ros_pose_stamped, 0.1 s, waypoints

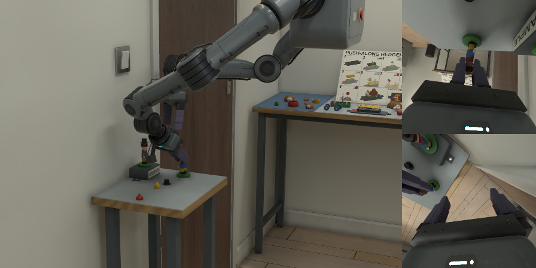R 527 26 149, 5 6 -100, 73 -68 0, 94. L 434 148 69, -24 -69 -68, 95 -32 0, 20. Camera -435 2007 633, 38 -89 -23, -92 -40 0
right_pose: {position: {x: 0.5268, y: 0.0259, z: 0.1494}, orientation: {x: -0.915, y: -0.401, z: -0.035, w: 0.015}}
right_gripper: {position: 0.0940}
left_pose: {position: {x: 0.4341, y: 0.1477, z: 0.0688}, orientation: {x: 0.747, y: 0.533, z: -0.324, w: 0.231}}
left_gripper: {position: 0.0200}

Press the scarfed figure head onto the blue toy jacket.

right_pose: {position: {x: 0.5267, y: 0.0255, z: 0.1493}, orientation: {x: -0.915, y: -0.401, z: -0.035, w: 0.015}}
left_pose: {position: {x: 0.4343, y: 0.1476, z: 0.0687}, orientation: {x: 0.749, y: 0.532, z: -0.320, w: 0.232}}
left_gripper: {position: 0.0310}
